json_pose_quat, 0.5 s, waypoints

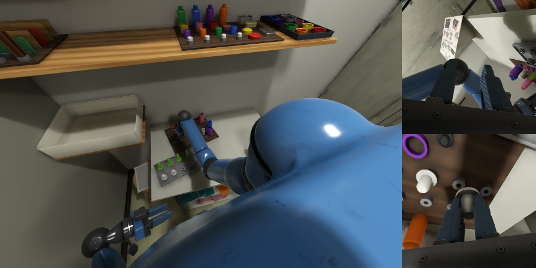R 611 -281 899, 25 8 -97, -30 96 0, 18. L 242 10 1021, -18 -92 -36, 87 3 -50, 36. Base. Head -38 52. Camera 90 -47 1638, 48 -38 -79, -62 -78 0
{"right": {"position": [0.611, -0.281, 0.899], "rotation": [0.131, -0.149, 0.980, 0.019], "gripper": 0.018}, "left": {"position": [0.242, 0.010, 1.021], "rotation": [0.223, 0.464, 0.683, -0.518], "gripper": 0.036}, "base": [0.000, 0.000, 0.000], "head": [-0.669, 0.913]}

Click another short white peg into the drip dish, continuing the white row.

{"right": {"position": [0.479, -0.198, 0.938], "rotation": [0.127, -0.106, 0.986, 0.014], "gripper": 0.000}}
